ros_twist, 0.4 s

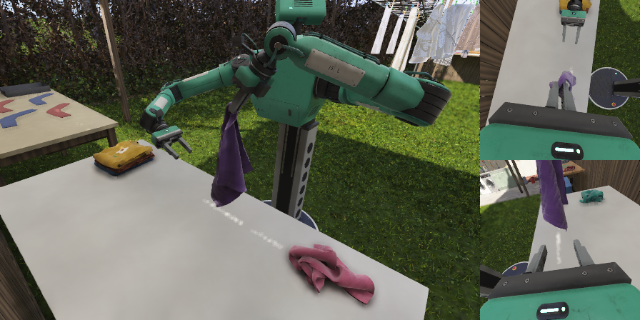R 586 -127 1013, -1 91 -41, 100 1 0, 55. L 583 129 1245, 14 -52 -84, -99 -1 -16, 7. Base. Camera 1099 567 1461, -68 -54 -49, -64 77 3

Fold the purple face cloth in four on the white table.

right_twist: {linear: {x: 0.000, y: 0.000, z: 0.000}, angular: {x: 0.00, y: 0.00, z: 0.00}}
right_gripper: {position: 0.055}
left_twist: {linear: {x: 0.000, y: 0.000, z: 0.000}, angular: {x: 0.00, y: 0.00, z: 0.00}}
left_gripper: {position: 0.007}
cmd_vel: {linear: {x: 0.000, y: 0.000}, angular: {z: 0.000}}
